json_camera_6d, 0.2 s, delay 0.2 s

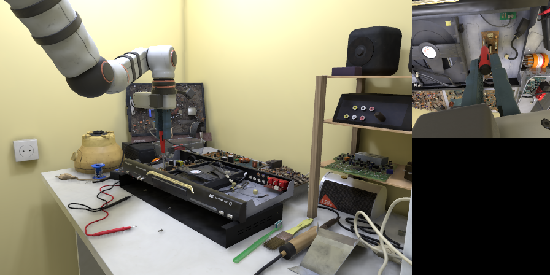R -115 -8 872, 1 98 19, -83 -10 54, 14. Camera 1070, 0 -98 -19
{"arm": {"position": [-0.115, -0.008, 0.872], "rotation": [-0.551, 0.164, -0.818, -0.835, -0.099, 0.542], "gripper": 0.014}}

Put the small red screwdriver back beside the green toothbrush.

{"arm": {"position": [-0.116, -0.017, 0.871], "rotation": [-0.461, 0.172, -0.871, -0.888, -0.082, 0.453], "gripper": 0.005}}
